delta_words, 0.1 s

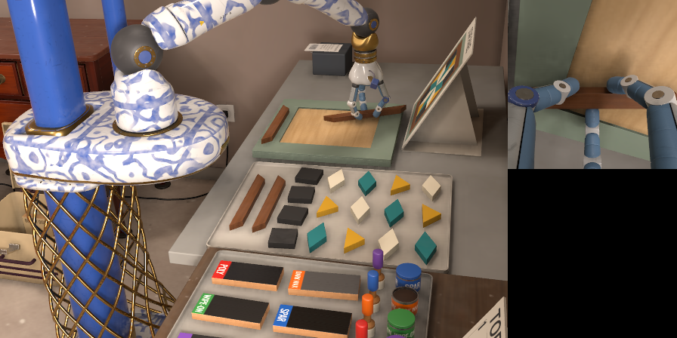R 260 755 1736, 3 100 0, -92 3 40, 36, tips 0 -25 146, 23 14 147, -23 13 147. Base. Camera 1594, -3 46 88, 100 7 0

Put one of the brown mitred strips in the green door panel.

R right 0 close 19t500504500i496497500m504498500 B500500500
